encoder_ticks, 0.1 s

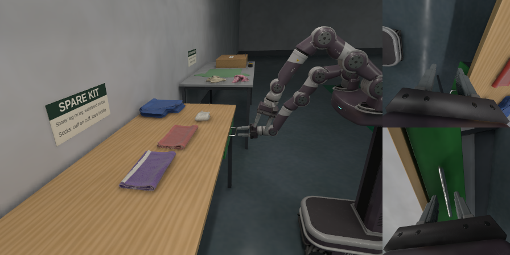R joints 0 99 41 14 0 -58 -90, 670 -190 715, 100 0 -10, -10 0 -100, 40. L joints -2 47 -6 108 1 14 -89, 540 171 907, 28 -1 -96, 96 1 28, 49. Torso joints 710. Base. Camera 586 1402 1401, 24 -89 -38, -97 -24 -5
2049,3175,2509,2203,2049,1392,1022,40,2025,2586,1976,3281,2057,2208,1040,49,710,0,0,2048

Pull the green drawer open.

2047,3250,2378,2225,2051,1426,1021,40,2025,2592,1962,3289,2057,2208,1041,49,710,0,0,2048
